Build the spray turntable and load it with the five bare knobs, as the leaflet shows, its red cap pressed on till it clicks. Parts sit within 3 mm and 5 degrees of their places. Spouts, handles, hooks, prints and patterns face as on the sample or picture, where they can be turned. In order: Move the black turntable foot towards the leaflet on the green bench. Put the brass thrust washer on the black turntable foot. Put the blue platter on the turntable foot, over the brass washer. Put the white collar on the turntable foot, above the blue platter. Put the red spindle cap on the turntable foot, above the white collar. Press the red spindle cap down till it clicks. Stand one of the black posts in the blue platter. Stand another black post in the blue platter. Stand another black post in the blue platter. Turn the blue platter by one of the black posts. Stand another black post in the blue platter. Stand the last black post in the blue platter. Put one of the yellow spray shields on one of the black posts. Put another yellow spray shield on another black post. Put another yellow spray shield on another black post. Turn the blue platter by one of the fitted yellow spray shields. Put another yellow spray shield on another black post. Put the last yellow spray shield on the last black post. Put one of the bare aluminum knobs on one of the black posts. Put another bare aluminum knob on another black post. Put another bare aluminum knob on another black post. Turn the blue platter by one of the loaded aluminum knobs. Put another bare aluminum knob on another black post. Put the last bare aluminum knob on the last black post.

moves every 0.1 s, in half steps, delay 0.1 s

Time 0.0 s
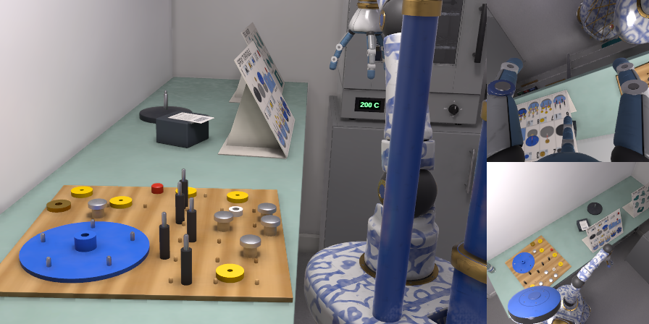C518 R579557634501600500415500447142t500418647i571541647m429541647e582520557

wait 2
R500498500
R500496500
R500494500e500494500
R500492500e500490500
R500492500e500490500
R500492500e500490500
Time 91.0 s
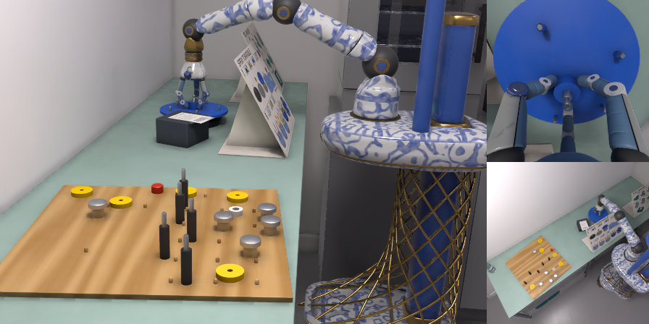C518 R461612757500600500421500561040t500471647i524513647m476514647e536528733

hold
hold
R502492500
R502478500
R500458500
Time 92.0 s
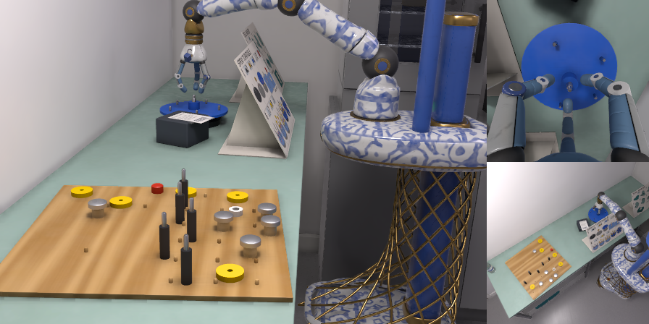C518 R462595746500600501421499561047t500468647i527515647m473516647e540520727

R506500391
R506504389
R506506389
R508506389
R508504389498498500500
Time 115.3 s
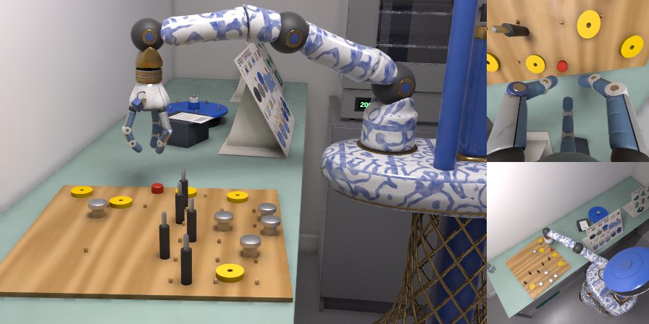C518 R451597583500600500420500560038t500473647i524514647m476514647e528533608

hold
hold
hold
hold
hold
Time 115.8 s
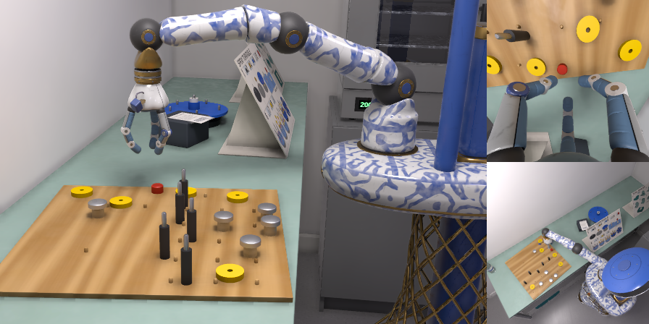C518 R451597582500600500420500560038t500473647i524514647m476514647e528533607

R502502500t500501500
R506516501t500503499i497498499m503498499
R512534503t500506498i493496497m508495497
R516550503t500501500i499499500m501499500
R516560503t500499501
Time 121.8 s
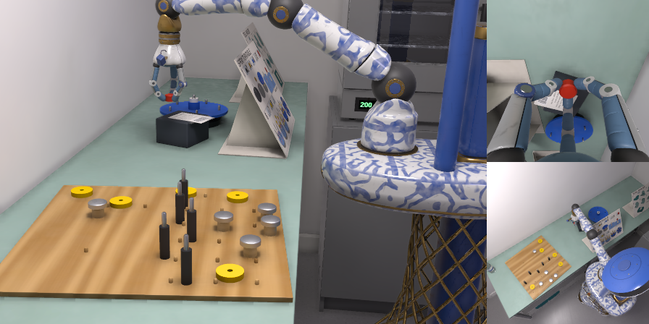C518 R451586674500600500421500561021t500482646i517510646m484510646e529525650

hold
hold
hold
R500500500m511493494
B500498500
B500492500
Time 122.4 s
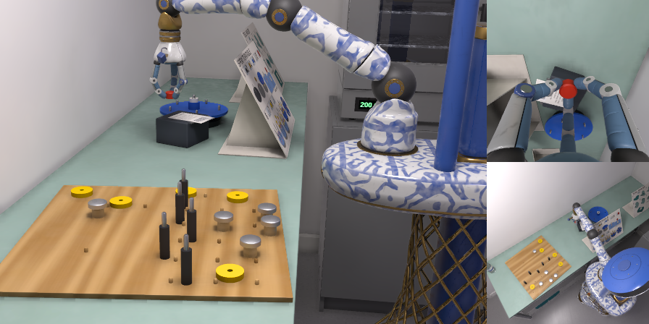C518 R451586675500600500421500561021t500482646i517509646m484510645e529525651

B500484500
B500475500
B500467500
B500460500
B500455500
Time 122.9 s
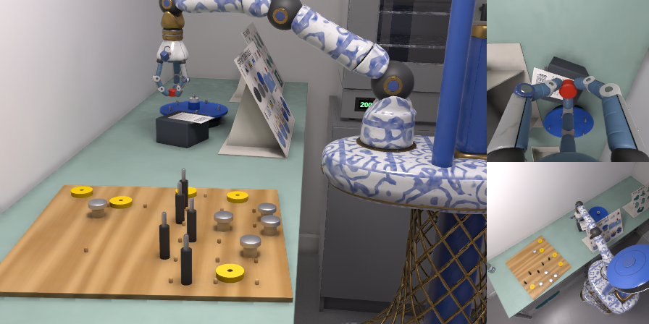C518 R452586685500600500421500561021t500482646i517509646m484510645e530525661

B500450500
B500447500
B500444500
B500443499
B500443499
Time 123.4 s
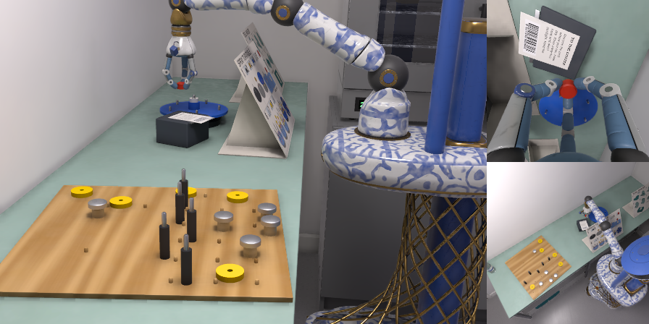C518 R456586717500600500421500561021t500482646i517509646m484510645e534525696

B500445500
B500448500
B500453500
B500458500
B500464500
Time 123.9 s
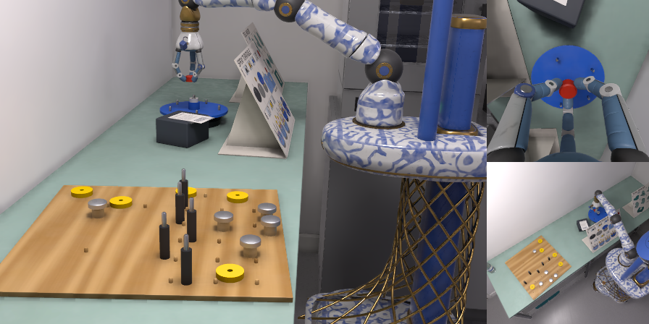C518 R459586743500600500421500561021t500482646i517509646m484510645e537525719

B500472500
Ri487493494m511493495 B500480500
B500488500
hold
hold
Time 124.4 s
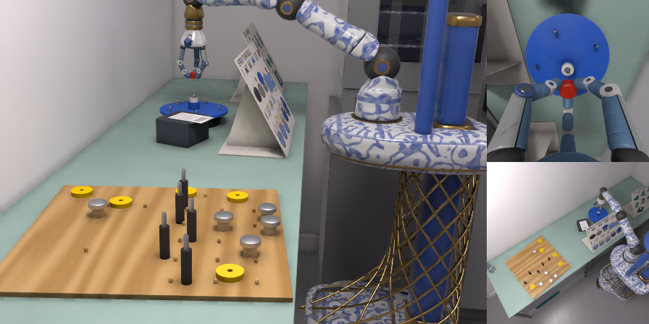C518 R461586757500600500421500561022t500482646i516510646m483510646e539525733

hold
hold
hold
hold
R500526500
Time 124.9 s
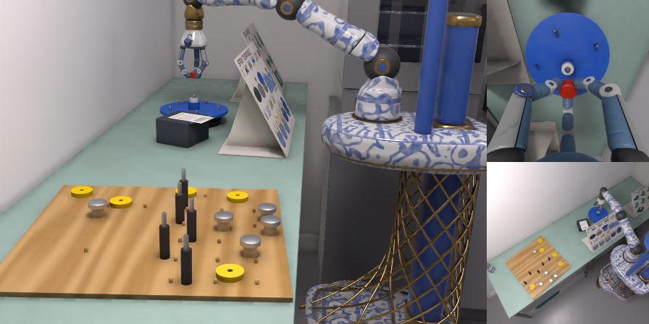C518 R461586757500600500421500561022t500482646i516510646m483510646e539525733

R502550500
R500550498
R500536498
R500522500
R502510502
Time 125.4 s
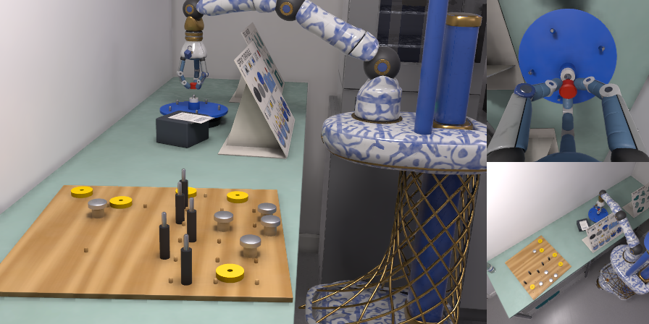C518 R461596757500600500421500561022t500482646i516510646m483510646e538526732

R502504500
R500500500
hold
hold
hold
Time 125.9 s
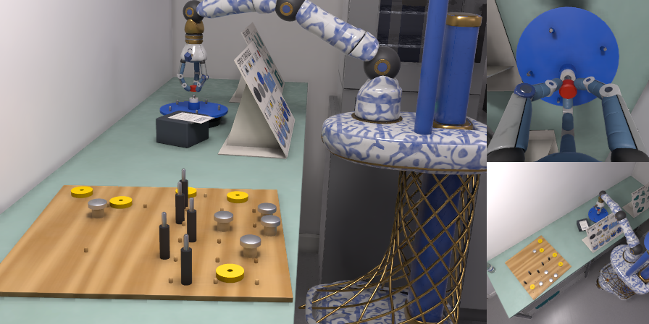C518 R461597757500600500421500561022t500482646i516510646m483510646e538526732

R500506500
R500512498m513494494
R500514498
R500514500
R500514500
R500512500
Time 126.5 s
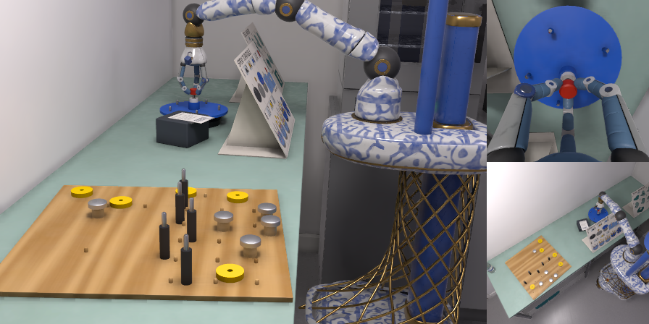C518 R461600757500600500421500561022t500482646i516510646m483510646e538526732

R500508500
hold
hold
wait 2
R500502500
R500506500
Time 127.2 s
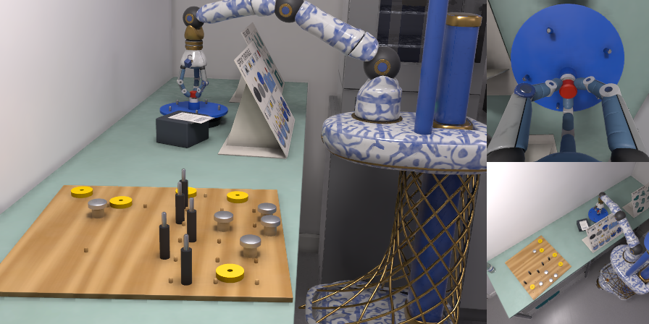C518 R461602757500600500421500561022t500482646i517510646m484510646e537527732

hold
hold
hold
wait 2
Rt500505498i493496497m506496497
Rt500501500i499500500m501500500
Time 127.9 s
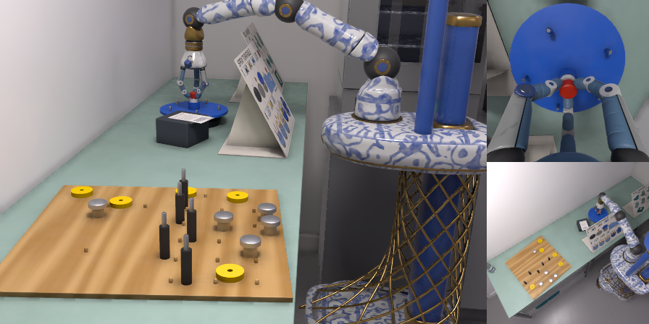C518 R461603757500600500421500561021t500482646i517510646m484510646e537527732

Rt500499500i501500500m499501500
Rt500498500i501501500m499501500
Rt500498500i502501500m499501500
R500502500t500497500i502501500m498501500
Rt500496500i504502500m497502500
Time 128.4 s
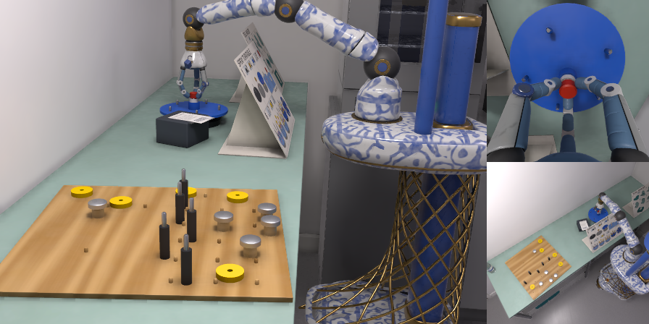C518 R461603757500600500421500561027t500479647i519511646m481511646e537527732

Rt500496500
Rt500497500m498501500
hold
R500494500t500499500m499500500
R500484500
R500474500
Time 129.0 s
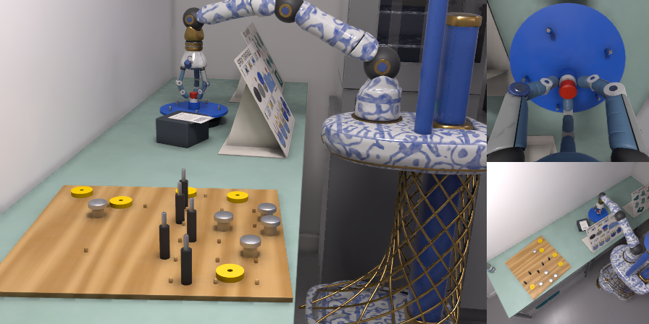C518 R461603757500600500421500561035t500475647i522513646m478513646e537527732

R500470500
R500474500
hold
hold
hold
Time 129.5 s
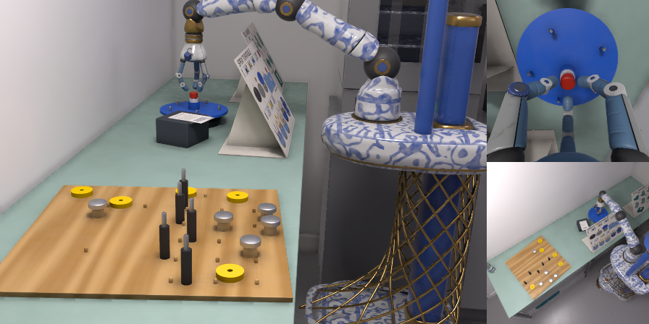C518 R461597757500600500421500561035t500474647i522513646m478513646e538526732

Rt500505500i496498500m504498500
hold
Rt500505500i496498500m504498500
Rt500505500i496497500m504498500
Rt500505500i496497500m504498500
Rt500505500i496497500m504497500
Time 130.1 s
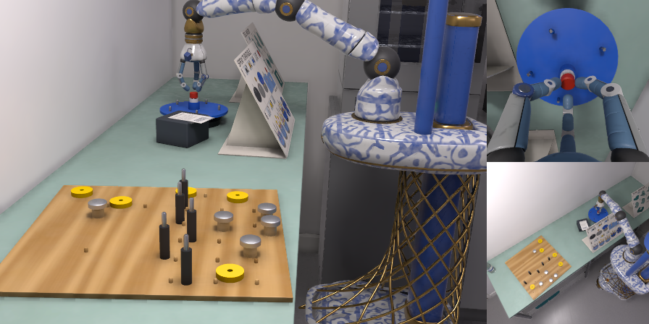C518 R461597757500600500421500561025t500480647i518511646m482511646e538526732

Rt500505500i496498500m504497500
Rt500505500i496498500m504497500
Rt500505500i496498500m504498500
Rt500505500i496497500m504498500
Rt500505500i496497500m504498500
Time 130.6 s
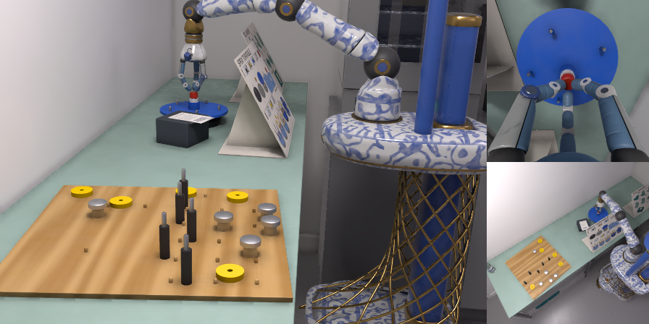C518 R461597757500600500421500561011t500488647i512507647m488507647e538526732

Rt500505500i495497500m504497500
Rt500505500i495498500m504497500
Ri495497500m505497500
Rt500501499i497498499m503498499
Rt500505497i494496496m506497496
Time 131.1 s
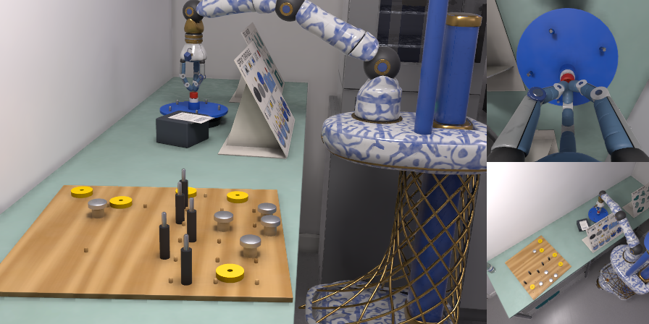C518 R461597757500600500421500561000t500493648i508505648m492505647e538526732

Rt500506497i493496496m506496496
hold
Rt500506498
R500502500i494496497
R500508500
R500514500
R500514500
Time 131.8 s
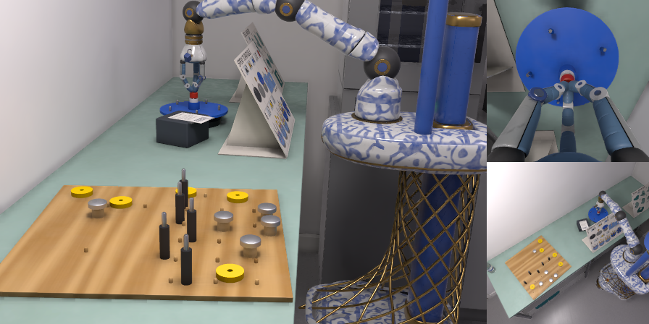C518 R461598757500600500421500561000t500494647i507504647m493504647e538526732

R500518500t500510494i488492492m512493493
R500524502t500522485i474484478m526485479
R500530502t500531475i464478462m536478463
R500532502t500532475i463477461m537478462
R498534502
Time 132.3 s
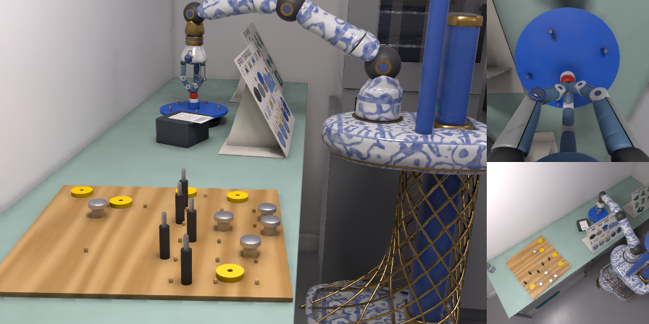C518 R461599756499600500421499561000t500496646i505505646m495504646e538526732

Rm536478463
R497536503
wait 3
R497512503
R497492503
R498488502i464478462
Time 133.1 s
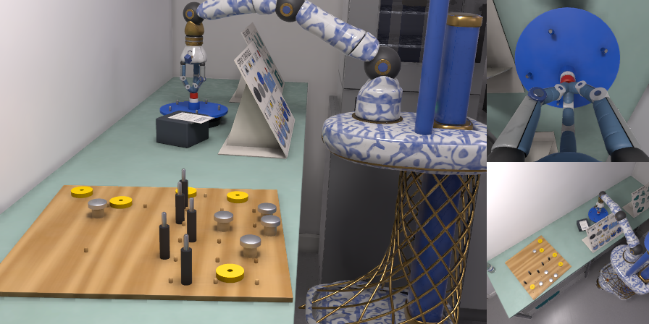C518 R461598757500600500421500561000t500496646i505504646m495504646e538526732

hold
hold
hold
Rt500530477i465478463m535478464
Rt500519485i474483476m526484476
Rt500497497i497497494m503497494
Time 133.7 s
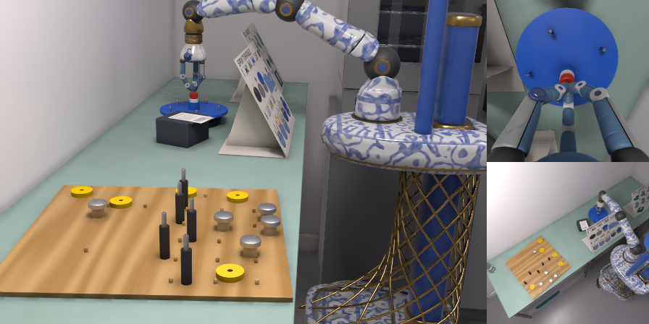C518 R461597757500600500421500561000t500496646i505505646m495504646e538526732

Rt500481500i516508500m485508500
Rt500479501i518510501m483510501
Rm485510503
hold
hold
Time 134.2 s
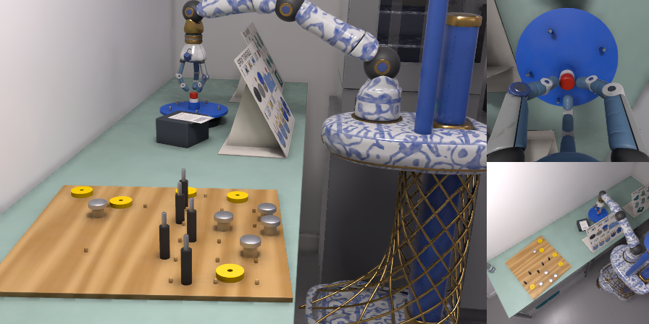C518 R461597757500600500421500561033t500474646i521513646m479512646e538526732

R500502500t500500501i501500500m499500500
R500512500t500501500
R502522500
R502526500
R500524500
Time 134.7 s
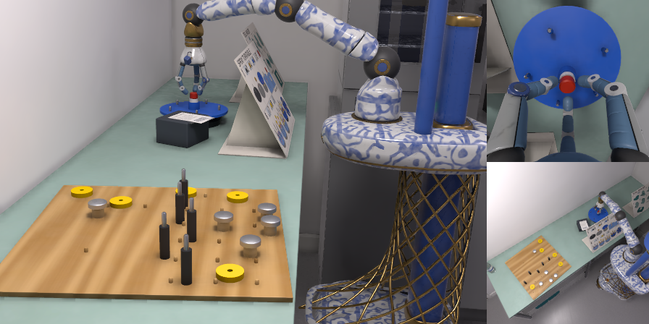C518 R461601757500600500421500561036t500474646i523513646m478513646e538526732

R500514500
hold
hold
Rt500502500i498499500m502499500
Rt500505500i496498500m504498500
hold
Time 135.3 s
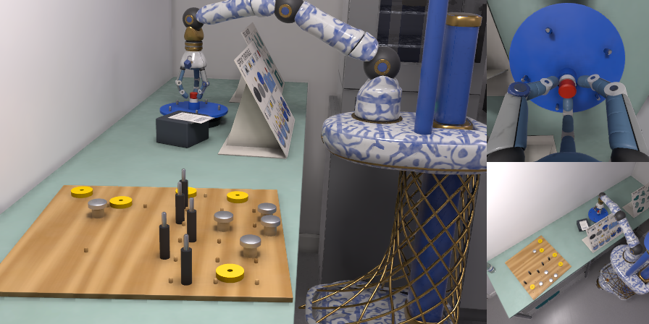C518 R461603757500600500421500561034t500475646i522513646m478513646e537527732

Rt500505500i496498500m504498500
Rt500505500i496498500m504498500
Rt500499500i496498500m504497500
Rt500499500i496498500m499500500
Rt500502499i499499499m502499499
Rt500507498i495497497m506496497
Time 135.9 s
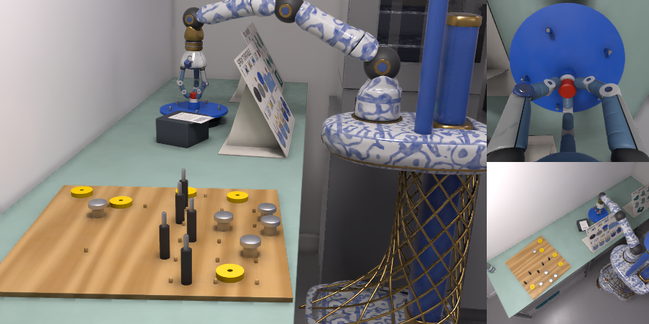C518 R461603757500600500421500561025t500478647i517510647m482511647e537527732

Rt500506499i496498498m505497498
Rm505497498
hold
Rt500504498
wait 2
R500494500
R500490500
hold
R500492500t500505498i495498498m506497498
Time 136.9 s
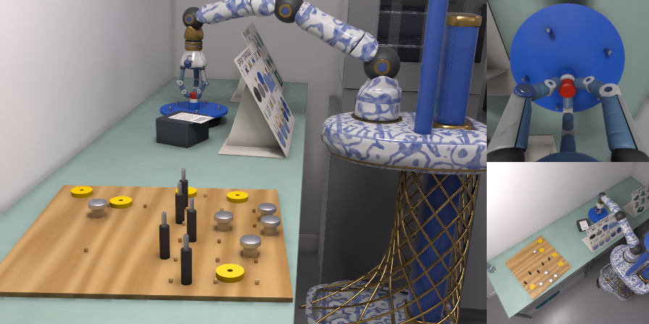C518 R461603757500600500421500561024t500480647i517510647m482511647e537527732

Rm506497497
R500492500t500506498m507496497
hold
Rm507497497
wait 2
Rt500503499i497499499m503498499
Rt500500499i501500500m500499500
Rt500499500m499500500
Rt500499500i502501500m499501500
Rt500498500i502501500m498501499
Rt500497500i503502500m498502500
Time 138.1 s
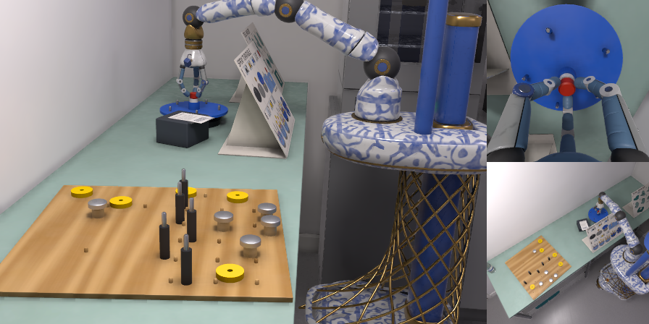C518 R461602757500600500421500561027t500478648i518510647m481511648e537527732

Rt500496499i504503500m496502499
Rm497502500
hold
hold
R500492500
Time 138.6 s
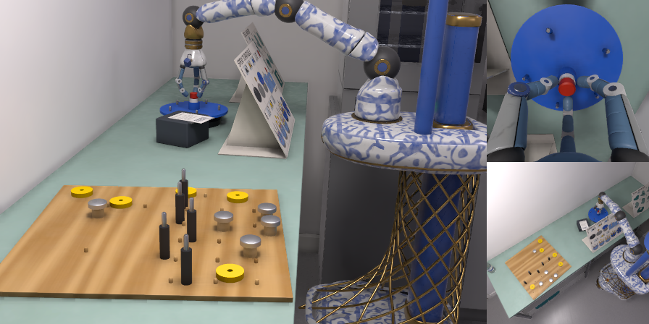C518 R461602757500600500421500561036t500474647i522513647m477513647e537527732

R500480500
R501464494t500501500
R502452480
R504458452
R503476419
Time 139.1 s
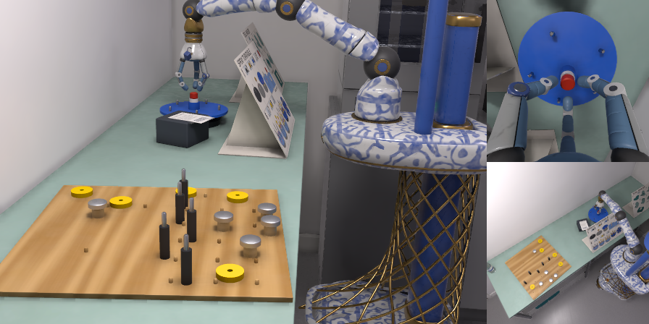C518 R461595755500600500421500561036t500474647i522513647m477513647e539525731

R506490397
R505496393
R507496393
R507496393
R507498391
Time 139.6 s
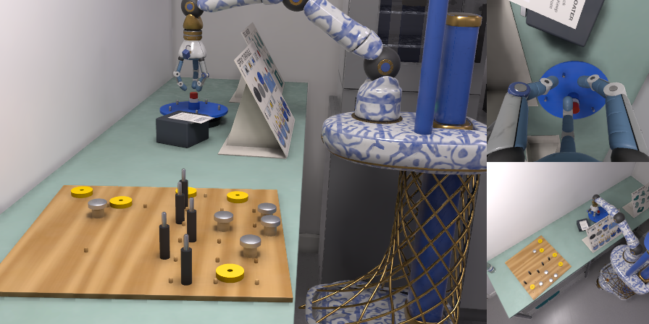C518 R462591728500600501421499561036t500474647i522513647m477513647e543517717

R505498393
R505498393
R505496393
R507496393498498500500
R507498393
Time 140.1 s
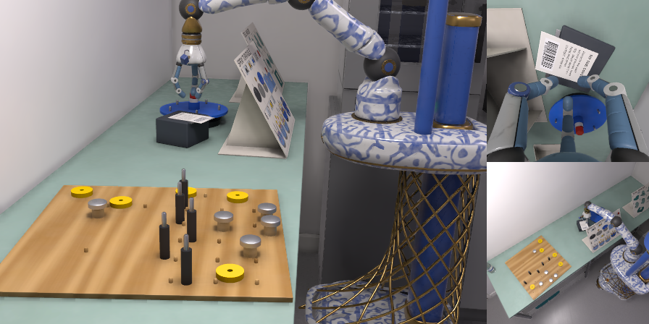C518 R465590695500600501421499561036t500474647i522513647m477513647e545516702

R507498393
R505498393
R507498395
R509498395
R519498396
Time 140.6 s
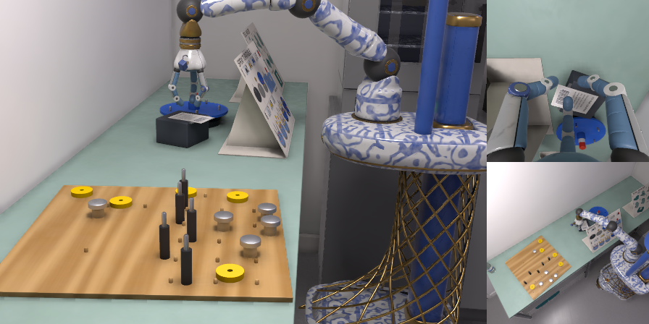C518 R467590666500600500420500560036t500474647i522513647m477513647e544523689

R532498399
R545496405
R558498412
R564498414
R567496416
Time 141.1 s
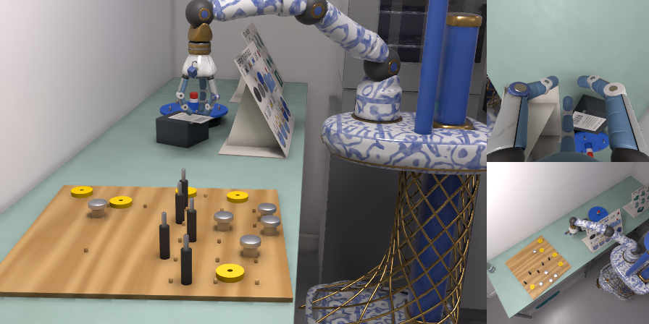C518 R477590641500600500420499560036t500474647i522513647m477513647e549523679

R567498418
R565496420
R556498430
R545498446
R528498467498500498500
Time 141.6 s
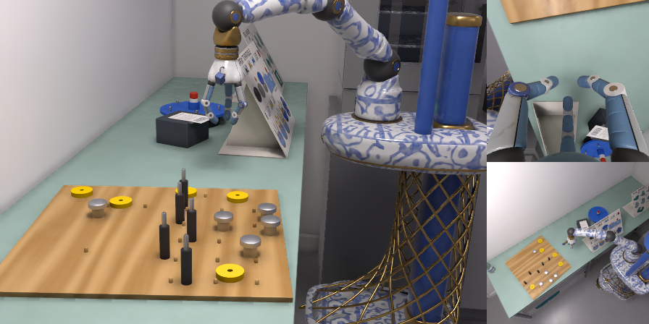C518 R494589620499600500420499560036t500474647i522513647m477513647e559519670

R511500486
hold
hold
R500498502
hold
hold
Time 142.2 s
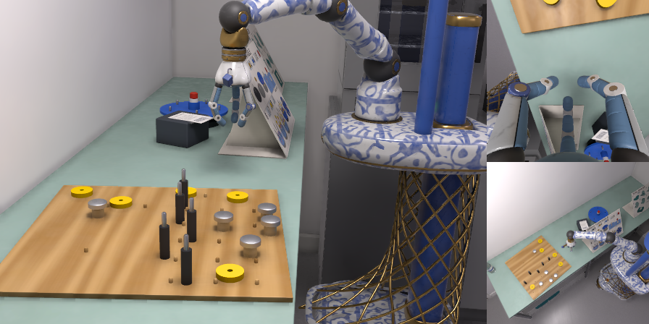C518 R498589615500600500420500560036t500474647i522513647m477513647e560520668

B500502500
B500505500
B500509500
B500513500
B500516500
B500519500
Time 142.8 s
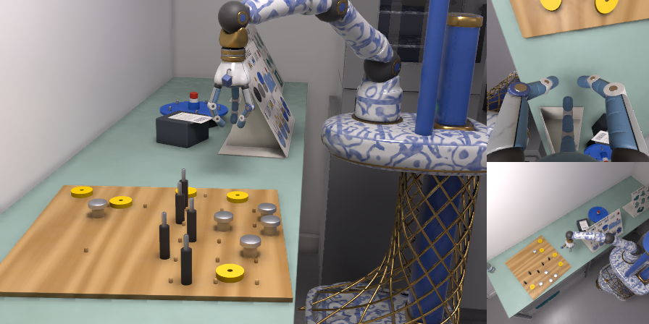C518 R498589612500600500420500560036t500474647i522513647m477513647e560520664

B500523500
B500526500
B500529500
B500532500
B500535500
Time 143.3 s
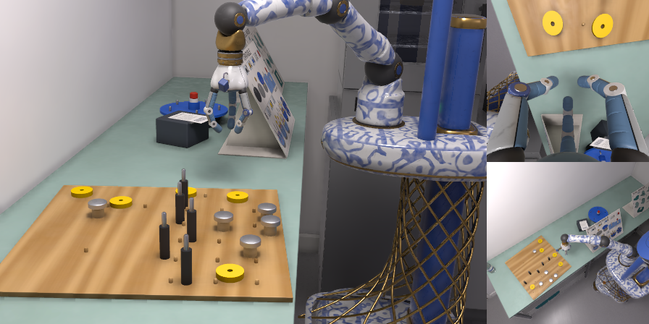C518 R496589598500600500420500560036t500474647i522513647m477513647e558520651

B500537500
B500539500
B500541500
B500543500
B500545500
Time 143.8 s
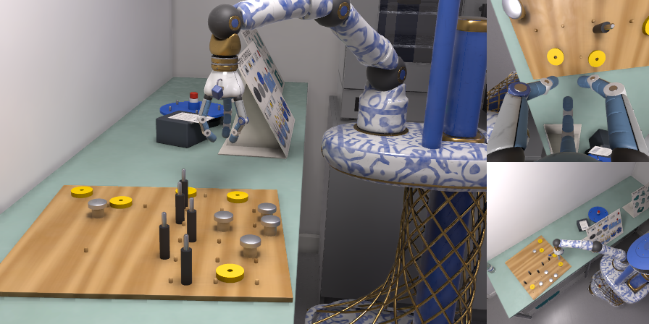C518 R494589578500600500420500560036t500474647i522513647m477513647e555520630

B500547500
B500547500
B500548500
B500548500
B500548500
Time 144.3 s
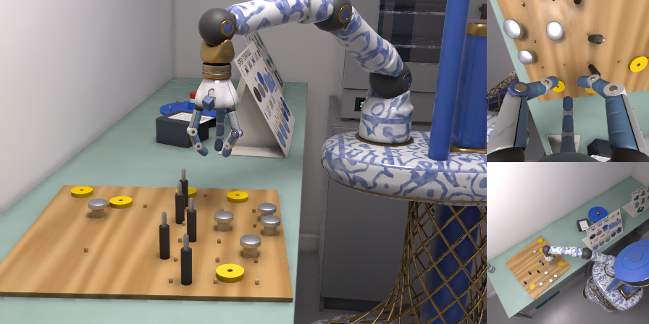C518 R490589552500600500420500560036t500474647i522513647m477513647e552520605

B500548500
B500548500
B500548500
B500546500
B500545500
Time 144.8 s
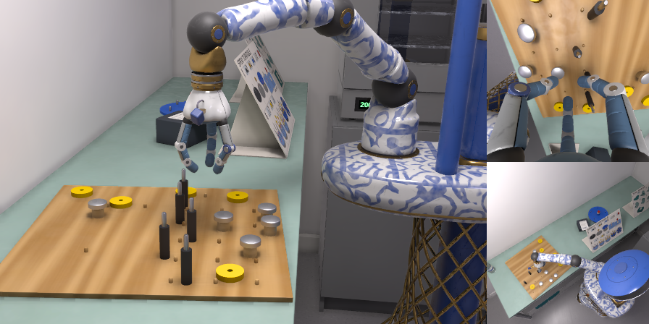C518 R487589525500600500420500560036t500474647i522513647m477513647e549520578

B500544500
B500542500
B500540500
B500538499
B500535499
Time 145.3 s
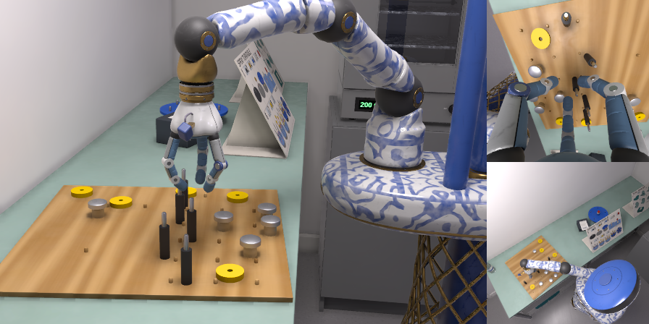C518 R484589500500600500420500560036t500474647i522513647m477513647e545520550

B500532500
B500530501
B500527500
B500524500
B500520500
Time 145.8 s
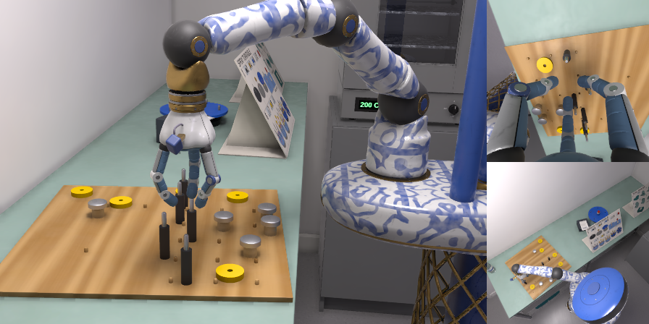C518 R482589484500600500420500560036t500474647i522513647m477513647e544520537

B500517500
B500513500
B500510500
B500506500
hold
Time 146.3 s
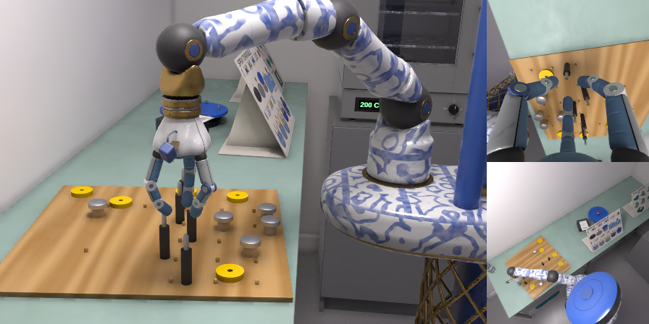C518 R481589476500600500420500560036t500474647i522513647m477513647e543520528

hold
hold
hold
hold
hold
